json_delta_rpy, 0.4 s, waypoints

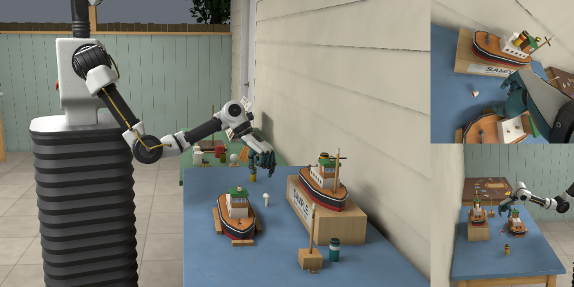R 522 -414 135, -1 1 -100, 67 -74 -1, 27, tips 16 18 124, 15 76 126, 6 43 74, -10 40 65, -21 39 59. Base. Camera -97 -1679 577, 33 91 -24, 94 -34 1

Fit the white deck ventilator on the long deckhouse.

{"arm": {"position": {"x": 18.3, "y": 15.1, "z": -22.2}, "rotation": {"roll": -0.1, "pitch": 0.2, "yaw": -17.7}, "thumb": {"thumb_x": -0.4, "thumb_y": 0.1, "thumb_z": 0.4}, "index": {"index_x": -0.3, "index_y": 0.9, "index_z": 0.1}, "middle": {"middle_x": 0.0, "middle_y": 0.1, "middle_z": 0.5}, "ring": {"ring_x": 0.0, "ring_y": 0.1, "ring_z": 0.5}, "little": {"little_x": -0.1, "little_y": 0.0, "little_z": 0.7}}}
